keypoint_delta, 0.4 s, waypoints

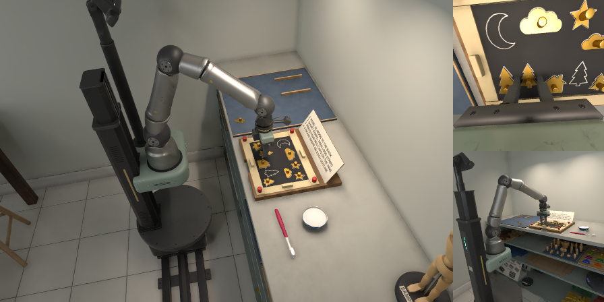R 75 970 955, 0 100 0, 17 0 -99, 32. Base. Camera 1010, -6 71 70, 100 8 0

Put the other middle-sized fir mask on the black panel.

R492477521490501502509501498 B500500500
